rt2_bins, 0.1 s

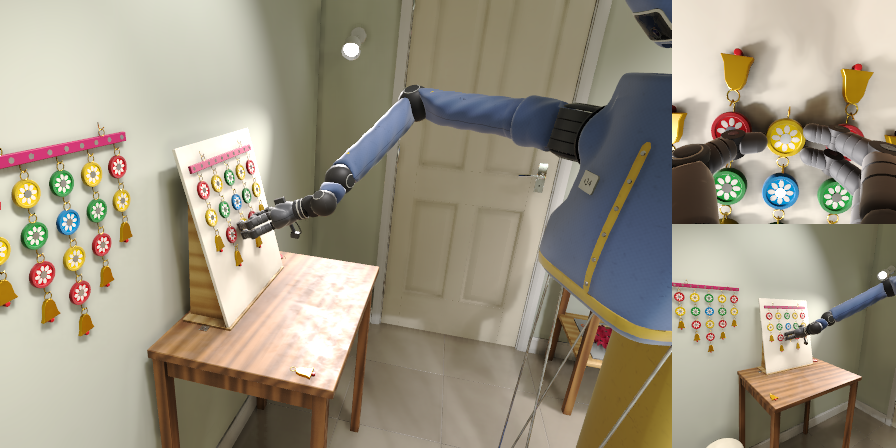R 927 -470 234, 88 -29 -38, 29 96 -5, 39, tips 0 -31 159, 15 31 161, -15 31 161. Base. Camera 770 806 720, -9 -93 -35, -100 7 6

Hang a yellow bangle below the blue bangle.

0 128 128 128 128 128 128 190 128 125 129 128 130 128 128 130 128 128 128 128
